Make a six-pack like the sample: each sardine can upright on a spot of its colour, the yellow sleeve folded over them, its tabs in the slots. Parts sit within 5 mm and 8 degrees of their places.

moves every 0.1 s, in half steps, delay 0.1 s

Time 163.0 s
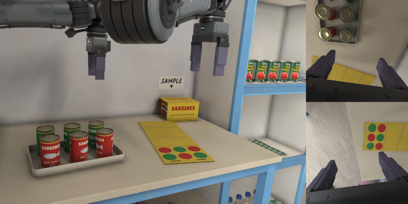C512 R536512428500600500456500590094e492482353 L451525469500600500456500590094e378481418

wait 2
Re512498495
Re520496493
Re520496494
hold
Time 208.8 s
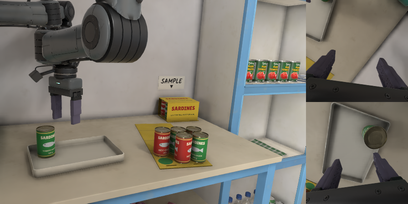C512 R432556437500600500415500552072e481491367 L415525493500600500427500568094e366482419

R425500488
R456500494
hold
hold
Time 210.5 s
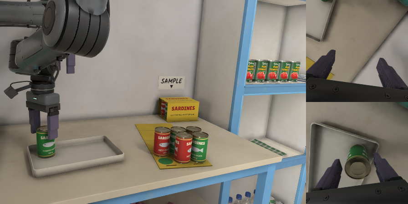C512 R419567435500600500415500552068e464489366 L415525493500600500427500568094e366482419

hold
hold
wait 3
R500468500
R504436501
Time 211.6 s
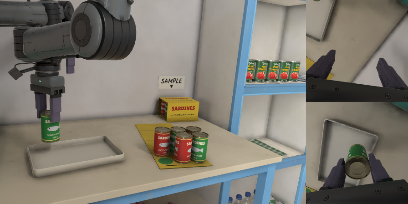C512 R425553435500600500415500552052e478491371 L414525493500600500427500568094e366482419

R599502499500500500500
R601504499
R601506499
R601506499
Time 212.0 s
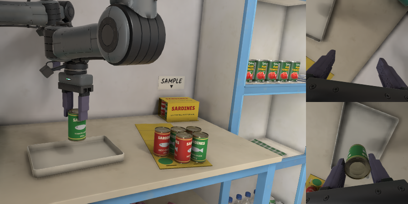C512 R446552434499600500415500552052e489492363 L415525493500600500427500568094e366482419

R601504499
R601504499
R599504499
R599504499
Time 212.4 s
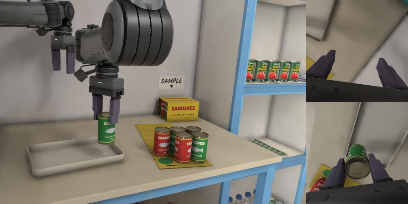C512 R469553434499600500415500552052e491491353 L415525493500600500427500568094e366482419

R601504499
R599504499
R599504499
R597504500
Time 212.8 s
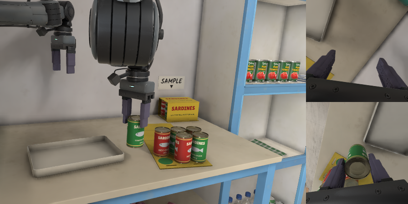C512 R491554434499600500414500552052e486490348 L415525493500600500427500568094e366482419

R586502500
R570502500
R539502499
hold
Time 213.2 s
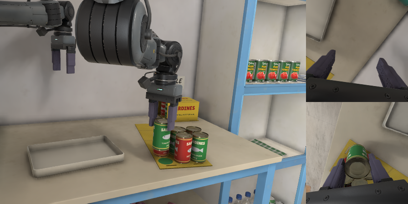C512 R510555433499600500415500552052e483491351 L415525493500600500427500568094e366482419

hold
R500498500
hold
hold
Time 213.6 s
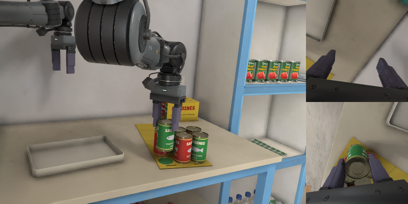C512 R511555433500600500415500552052e483491351 L415525493500600500427500568094e366482419

R503518505
R504538509
R504544509
R504540507
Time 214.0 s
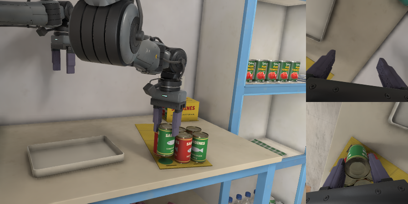C512 R512561434500600500415500552052e480491354 L414525493500600500427500568094e366482419

R506532508
R504522509
R503510505
R502504500500498500520
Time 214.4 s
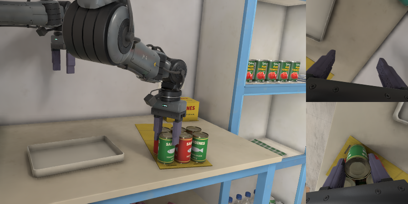C512 R513568436500600500415500552052e476491359 L414525493500600500427500568094e366482419

hold
R500500500500500500500
hold
hold
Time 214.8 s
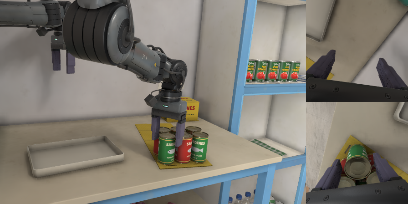C512 R513568436500600500414500552072e476491359 L415525493500600500427500568094e366482419

hold
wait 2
R500470500500500500508 L521512499515502495460
R499442506502502499500 L542524496529504490460
R493442527505506495500 L549528491534504488460
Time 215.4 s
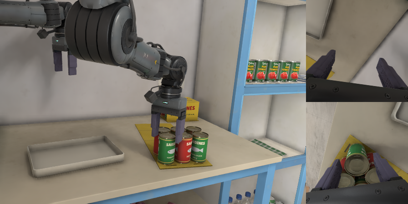C512 R513563436500600500414500552072e477491358 L418527493502600508427496569094e364480418

R484454558510510494500 L549526493534504486500
R478472583514514491500 L545524492533506481500
R478490591517516488500e497500557 L544524486530506478462e429468574
R480498586515514489500 L542524479526508475500e457474533
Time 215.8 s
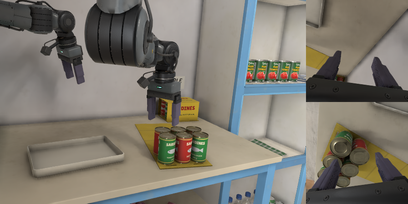C512 R509555450507599509419500559080e483492360 L428533491514594532429488569063e346473427

R482496576514512491500 L538520480523510473500e474474490
R490498543510508494500 L535520473518510469500e476472482
L533518473516510467500e472472495
R500500500 L531518474512512466500e473476508
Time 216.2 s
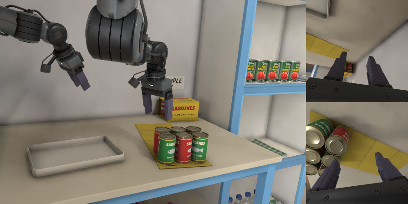C512 R506555463513598516424500565080e481491371 L436537486535582545431491572046e338467430

L527518474508514465500
L524518475502514466500
L521516474499512469500
L512508484499508479500
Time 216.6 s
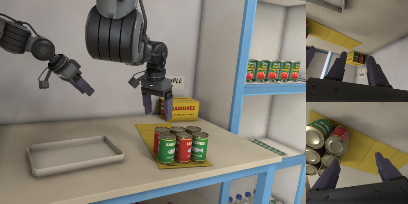C512 R506554463513598516424499565080e481491371 L442541481559568544437504578046e334463433

hold
hold
hold
B501500501
B506498506
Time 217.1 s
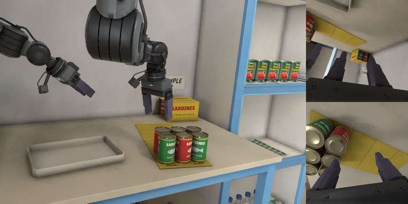C512 R507554463513598516424500565080e481491371 L443542479564564542440509579046e332462434

B516494517
L504500501 B527490529
B538487540
B547484549
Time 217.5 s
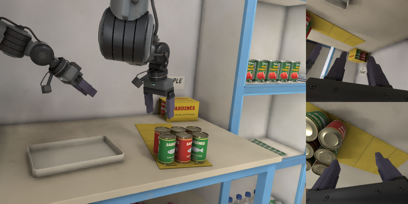C512 R509555469512598517421500561080e488491376 L445542483562564545436509576046e337462432

B553482556
B558481562
B561481564
B561481564
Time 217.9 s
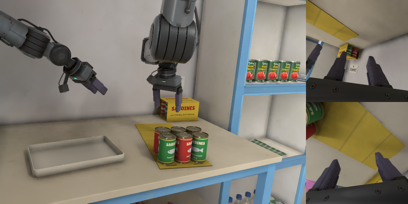C512 R517555493510598519412500547080e512491398 L451542495554564555424509565046e353462428

B558482561
B553483557
R498500500 B546485550
B538487541
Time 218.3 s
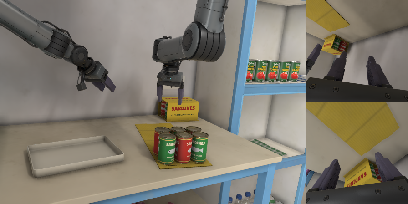C512 R520554522506598520404500529080e533491427 L455542512542564564413509549046e372462426

B529490531
B518493520
hold
hold
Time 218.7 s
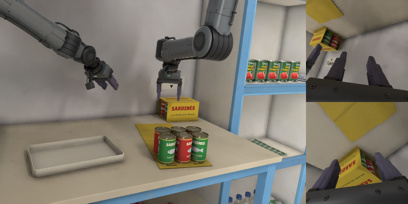C512 R520554537504598521402500520080e542491444 L456542521536564568409509540046e382462427

hold
hold
hold
hold
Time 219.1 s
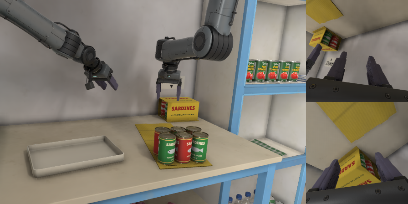C512 R520554537504598521402500519080e542491444 L456542520536564568409509540046e382462426

hold
R500524500 L511506496503504488500
R500550500 L521512491504508476500
R496558499 L521514489505510472500
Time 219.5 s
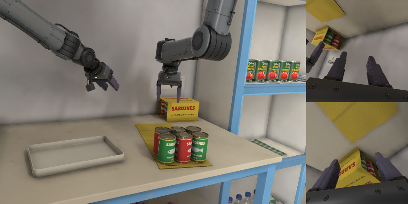C512 R520558537504598520402500519080e540491443 L458543519541561568410514542046e381462427

R498556501 L523514489505512472500
R501558502 L525514490503512472500
R500558502e491498510 L523514489500510473500
R498556500e503500513 L522514487500510473500
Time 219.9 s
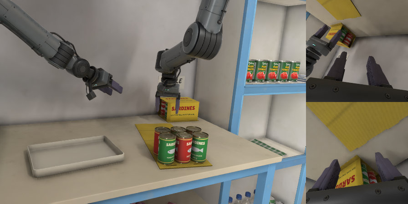C512 R519571537504598520402500520080e534490444 L463546517558549565419531549046e379463431

R500554500e502500517 L524514487501510471500
R500548500e504500517 L521514489498510473500
R500538500500500500496e510500517 L521514489496510472500
R502522500e510500511 L522514487494510472500
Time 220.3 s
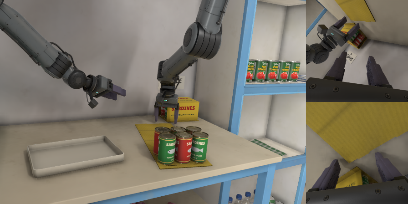C512 R519583537504598520402500520080e535490447 L468549514572536560431547555046e380467435

L522514487494510474500
L520514486493510476500
R498502500500500500496 L522514487492510473500
L522512487490510473500
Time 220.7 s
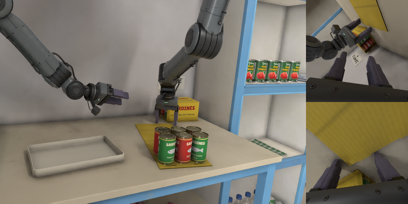C512 R519584537504598520402500520072e536490449 L473552511582523553446563556046e383471441

R500502500500500500496 L517512488491510477500
L510508492495506486500
R500502500500500500496
hold
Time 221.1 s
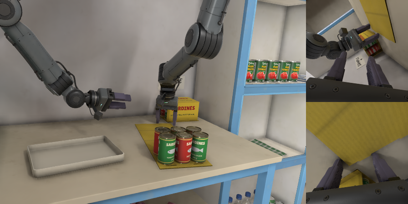C512 R519584537504598520402500520064e536490449 L476554509587513547459573555046e387476446

R500502500500500500496
hold
R500496500501500502496 L505504495496502493500
R500484500501500504500 L513510489492506482500
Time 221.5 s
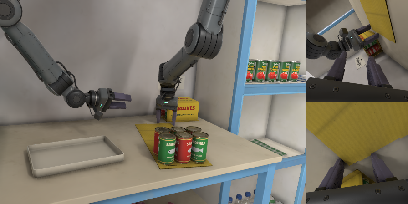C512 R519584537504598520402500519061e536490449 L476554509587513547460573555046e387476446

R500464498501500506496 L519512488489510477500
R501444496500498510500 L519514488490510475500
R502430490501498515505 L520514486490510475500
R504420484502498517500 L520514486488510474500
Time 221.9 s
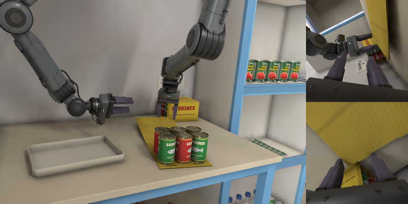C512 R519575537497598521402493518061e536490444 L480557506591500541477583551046e392480452

R505422479505498515500 L513510491490506481500
R506428475511498513500
R506442475514498510500 L508502500
R505460479511500505500 L521500505
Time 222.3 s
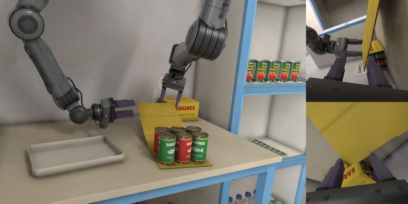C512 R521558532486595527403481515060e534489430 L482559504592492537488588547046e398484458

R503478486506500501500 L533498508
R502492492 L534500506
R499502496498500500505 L525500506
L518500504
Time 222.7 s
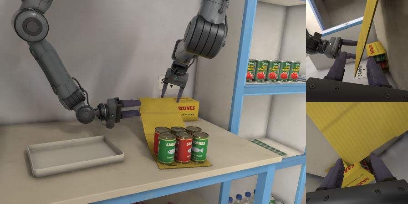C512 R521553530484593532403479513060e531488423 L489559506592492537488587547046e401486459

L510500500
L504502499
hold
hold
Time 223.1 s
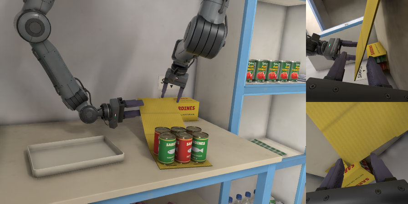C512 R521553530484594532403479513060e531488424 L491559507592492537488587547046e402486459

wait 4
L499500498
hold
hold
R499502496498502500520 L500500498500500500494
R499504496
hold
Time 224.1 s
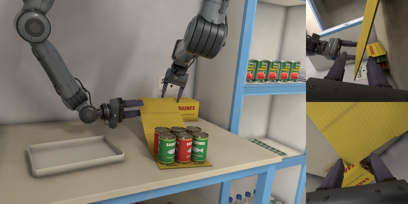C512 R521553530484594532403479513060e531488423 L491559507592492537488587547046e402486459

hold
R500500500500500500500 L500500498500500500494
hold
L500500498500502500494
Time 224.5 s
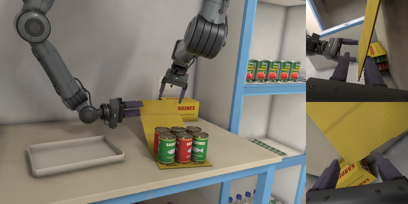C512 R521553530484594531403479514080e531488423 L491559506592493538488587547034e402486459

hold
L500500500500500500494
hold
L500500500500500500494
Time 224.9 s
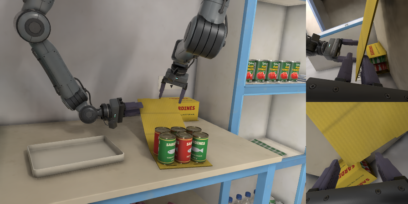C512 R521553530484594531403479514080e531488423 L491559506593493537488587547023e402486459

hold
L500498500500500500494
hold
L500500500500500500497
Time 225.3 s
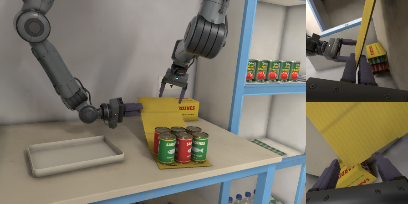C512 R521553530484594531403479514080e531488423 L491559506593493537488587547011e402486459

hold
L500500500500500498497
hold
hold
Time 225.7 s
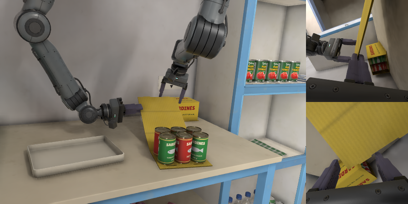C512 R521553530484594531403479514080e531488423 L490559506593492537488587547002e402486459

R521490505
R554474513499500498500
R586474512495502495500
R602490504494502490500
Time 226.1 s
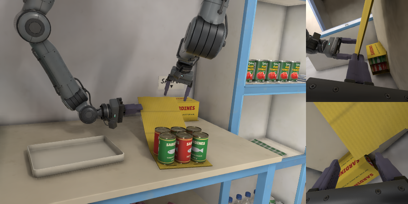C512 R529550532485594531403480514080e532488424 L490559506593492537488587547002e402486460

R601508483495494488500 L502490492512500503500
R592518458493482488500 L505474481529500507500
R571524437491474487500 L508460467544500513500
R546526427493468488494 L510454457554500515500
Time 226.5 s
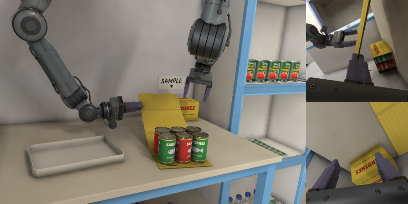C512 R550552526491597524401489506080e534489425 L491555504593490536485579560002e400485458

R529528421493466488500 L513454447560500514500
R521530421492466490500 L516458440562500515500
R521528423492466490500 L518462434562502515500
R521526423492464490494 L519466430564502515500
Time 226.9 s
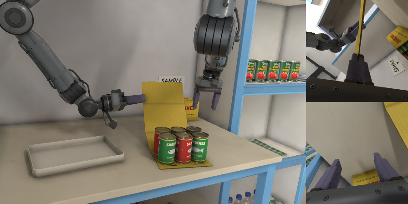C512 R556558509494598517402497481074e537487415 L494545493594486531478542588002e393481455

R521524421492464490500 L519470428564500517500
R521522419494466492494 L520472427564500517500
R523518419493464494500 L520478425562502515500
R523514419493464494494e510476451 L520482425562502515500
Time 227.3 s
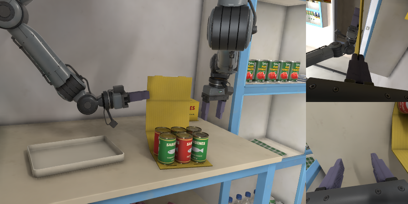C512 R561563491497599510411502455062e542483403 L498539477596485523476493597002e387478454

R524512417493464494500e510472449 L521486423564500515500
R523508413493464496494e512470449 L521494419564500515500
R524504415495464497500 L522500417564500515500
R524504415495464497494 L522504417564500515500
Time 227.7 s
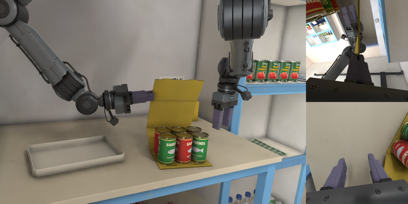C512 R566565472499600505427502432050e544477392 L502536460598487516479446582002e386478455

R523504419494466499500 L521512419564502515500
R522504425494468499494 L521520421564502515500
R514504450496478499500 L519526428564502515500
R508502477498492500494 L515530436564502515500
